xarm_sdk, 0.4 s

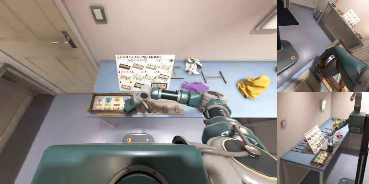R 313 47 834, 1 0 -100, -37 93 -1, 28, tips 15 26 124, 24 68 125, 7 69 125, -10 41 62, -21 39 58. Base. Head 0 62. Camera 117 -3 1495, 47 0 -88, 0 -100 0
arm.set_servo_cartesian([313.1, 47.5, 834.1, -179.6, 0.5, -158.0])
arm.set_gripper_position(249)
arm.move_thumb(14.6, 25.6, 123.9)
arm.move_index(23.6, 68.5, 125.3)
arm.move_middle(6.6, 69.0, 125.0)
arm.move_ring(-10.2, 40.9, 62.1)
arm.move_little(-21.4, 38.8, 57.8)
base.move(0.0, 0.0, 0.0)
head.move(0.0, 61.9)

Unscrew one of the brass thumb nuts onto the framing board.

arm.set_servo_cartesian([310.4, 50.6, 835.2, -180.7, 0.5, -205.9])
arm.move_thumb(14.7, 25.3, 123.9)
arm.move_index(23.6, 68.1, 125.2)
arm.move_middle(6.6, 68.3, 124.9)
arm.move_ring(-10.2, 41.0, 65.0)
arm.move_little(-20.9, 38.8, 58.4)
